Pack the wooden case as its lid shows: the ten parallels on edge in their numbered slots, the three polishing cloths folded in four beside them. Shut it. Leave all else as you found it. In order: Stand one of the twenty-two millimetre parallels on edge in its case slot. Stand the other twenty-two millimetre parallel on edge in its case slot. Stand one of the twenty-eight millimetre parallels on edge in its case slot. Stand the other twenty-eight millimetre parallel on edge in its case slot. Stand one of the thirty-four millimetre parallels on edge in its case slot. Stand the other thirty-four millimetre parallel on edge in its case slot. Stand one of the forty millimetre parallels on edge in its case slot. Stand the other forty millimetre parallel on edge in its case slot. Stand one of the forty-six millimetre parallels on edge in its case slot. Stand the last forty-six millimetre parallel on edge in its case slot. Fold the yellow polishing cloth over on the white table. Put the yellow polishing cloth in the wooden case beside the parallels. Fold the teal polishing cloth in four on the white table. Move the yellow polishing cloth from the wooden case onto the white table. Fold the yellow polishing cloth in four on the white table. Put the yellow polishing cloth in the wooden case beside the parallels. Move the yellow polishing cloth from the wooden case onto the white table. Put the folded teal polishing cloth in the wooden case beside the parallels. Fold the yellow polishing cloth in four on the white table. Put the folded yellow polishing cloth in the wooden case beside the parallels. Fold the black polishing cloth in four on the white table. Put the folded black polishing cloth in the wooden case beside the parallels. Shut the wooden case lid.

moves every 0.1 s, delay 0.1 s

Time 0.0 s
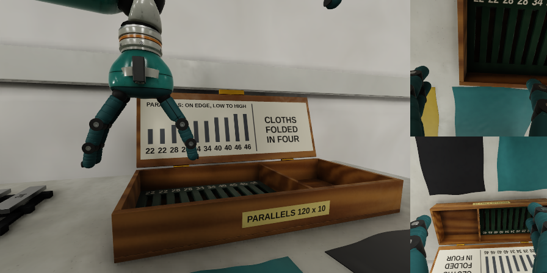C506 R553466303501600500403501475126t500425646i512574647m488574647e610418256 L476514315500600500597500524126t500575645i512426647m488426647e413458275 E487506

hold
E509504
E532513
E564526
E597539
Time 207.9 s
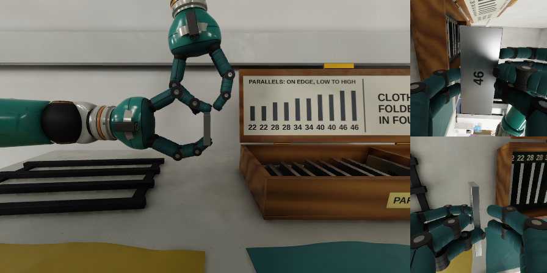C512 R503502332519598500598481500022t500480645i512519646m488519646e556447294 L500510322600502500502400500039t500528645i512471647m488471646e388501272 E500512

R500506499t500502500i500498500m500498500
R500503500t500496502i500503501m500503501 Lt500468487i500529489
Rt500491503i500506502
Rt500495502
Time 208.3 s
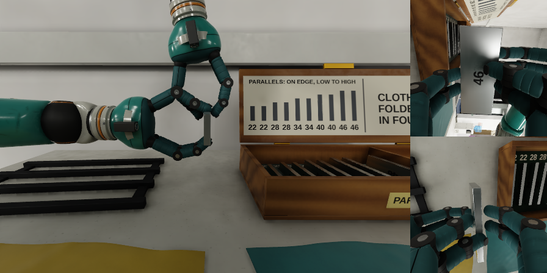C512 R503504332519598500598481500016t500483645i512516646m488516646e556449295 L500510322600502500502400500039t500528645i512471647m488471646e388501272 E500512

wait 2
Rt500506500i500495500m500496500
hold
Rt500506499i500495500m500495500
Rt500506500i500495500m500495500
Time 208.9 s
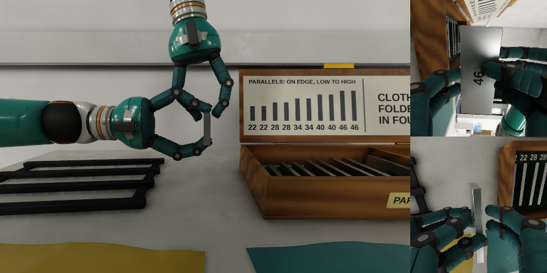C512 R503504332519598500598481500016t500483646i512516647m488516646e556449295 L500510322600502500502400500039t500528645i512471647m488471646e388501272 E500512

Rt500506500i500495500m500495500
Rt500500499i500495500m500495500
Rt500499499i500499500m500495500
Rt500508497i500495498m500496498
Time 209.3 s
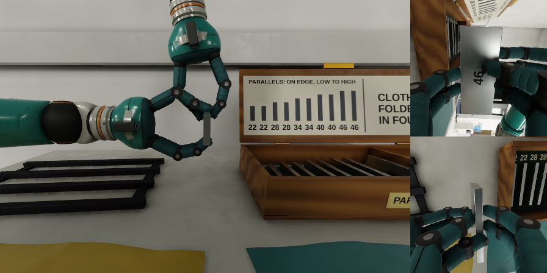C512 R503504332519598500598481500008t500487646i512512647m488512647e556449295 L500510322600502500502400500039t500528645i512471647m488471646e388501272 E500512

Rt500522490i500487493m500488494
Rt500532482i500478489m500480489
Rt500533480i500475487m500477488
Rm500477487
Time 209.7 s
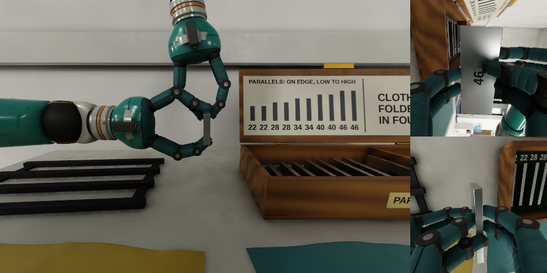C512 R503504332519598500598481500004t500489645i512510646m488510646e556449295 L500510322600502500502400500039t500528645i512472647m488471646e388501272 E500512

Rt500531481i500475487m500476487
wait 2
L500501500t500483495i500515496m500515496
Lt500499500i500501500m500501500
L499500499t500501500i500499500m500499500
Lt500503500i500498500m500498500
Lt500503500i500497500m500497500
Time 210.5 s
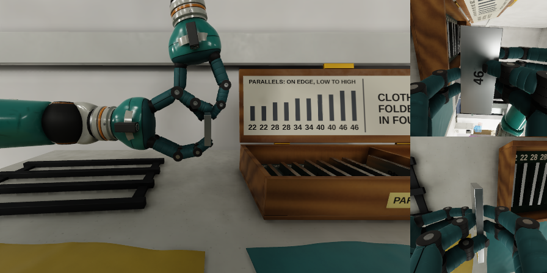C512 R503505332519598500598481500004t500490645i512511646m488510646e557449295 L500510322600502500502400500043t500530645i512470647m488470647e388501272 E500512

L500500500t500506500i500495500m500495500
Lm500495499
Lm500497499
Lm500499500
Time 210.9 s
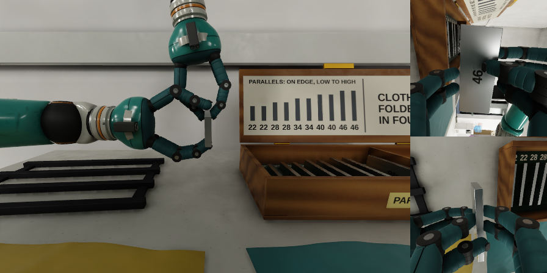C512 R503505332519598500598481500004t500490645i512510646m488510646e557449295 L500510322600502500502400500052t500535645i512465647m488465647e388501272 E500512

hold
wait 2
L498500500
R502499499 L496500500
R505499499 L490500500e494495496
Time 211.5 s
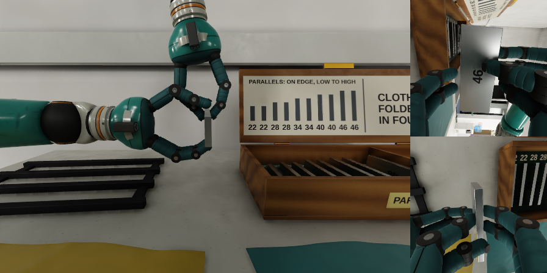C512 R503505332519598500598481500004t500490645i512510646m488510646e557449295 L500510322600502500502400500055t500536645i512464647m488464647e388501272 E500512

R507498500 L483500499
R510498500 L478500499500500501500
R513499500 L476500498499499501500i500501499m500501500
R518499501 L478499496496496503500
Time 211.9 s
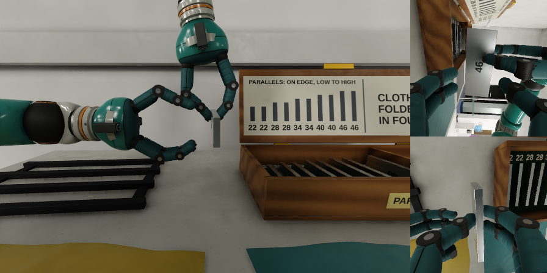C512 R507505331519598500598481500004t500490645i512510646m488510646e560449295 L492510322600503500503400500055t500536645i512464647m488464647e384499269 E500512

R521500501 L481500494494494506500
R525501501 L484500491492492508500m500501500
R528502502 L487500490491491509500
R529501502499500500500 L489500490490490510500t500495500i500503500m500504500
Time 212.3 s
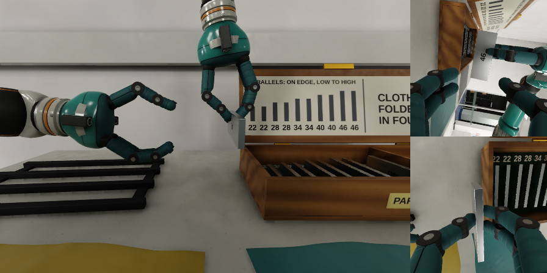C512 R517506332519598500598481500004t500490645i512510646m488510646e568449294 L484510319599513510512401511054t500536645i512465646m488465647e376491262 E500512

R530501503t500530481i500475486e524498495 L489500490490490510500t500498500i500501500m500502500
R530502503e525497493 L489500490490490510500t500494499i500505500m500505499
R530502502499500500500 L489500490490490510500t500500501i500501500m500501500
R531501502 L488499490490490510500t500501500
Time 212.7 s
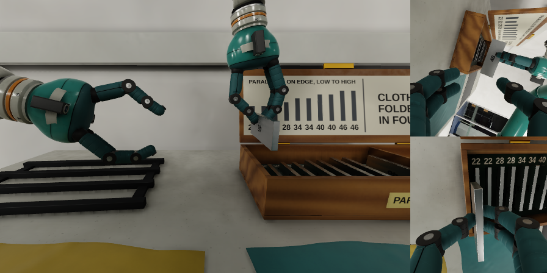C512 R530507333519598499598481500004t500490645i512510646m488510646e579449292 L479511315593530521523407529047t500532645i512468646m488468646e370476257 E500512

R530502503 L488500490490490510500t500501500
R528502503 L489500491490491510500
R527501502499500500500 L490500491491491509500t500499500i500501500m500501500
R525501502499500501500e509500497 L490501492491491509500t500498500i500502500m500502500e506466495
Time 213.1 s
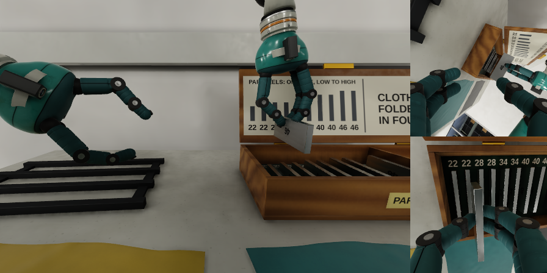C512 R543508334519598498598481501004t500490645i512510646m488510646e589450289 L474511311584547529531417545048t500533645i512468646m488468647e370458253 E500512

R525501502e517500492 L490501492491491509500t500500501i500500501m500501500e507468496
R526501502e517500492 L490500492491491509500t500498500i500502500m500502500e507470495
R528504501499500500500e517503492 L489501490490491510500t500500501i500501500m500501500e506476494
R528498503t500530482m500475486 L488497492490490510500t500499500e503482492
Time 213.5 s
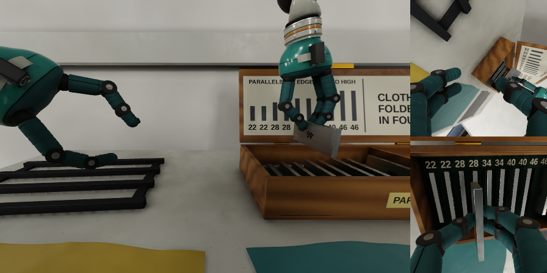C512 R555510334518598497598482501004t500490645i512510646m488510646e597451285 L469512308572561532534428560045t500532645i512469647m488469647e372445252 E500512

R529502502499500500500 L488501491489489510500e502490495
R530503503 L489501491489489510500i500501500m500501500e501495497
R531500503 L489499491490489510500
R530502502499500500500 L489500491490489510500t500498500
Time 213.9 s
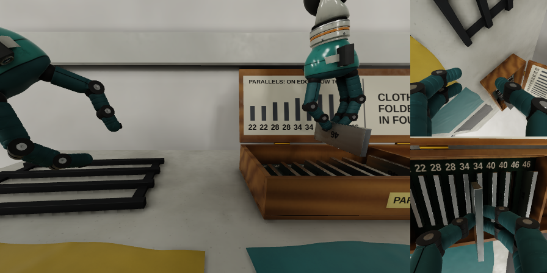C512 R568511336518598497598482501004t500490645i512510646m488510646e604452281 L464513304557576531534444575044t500531646i512470646m488470647e373439249 E500512

R530502502 L490500491490489510500t500494499i500503500m500504500
R529502503 L490500491490489510500t500498500i500501500m500501500
R530501503 L490500491490490510500i500501500m500501500
R529502503499500500500 L490501491489490510500i500501500
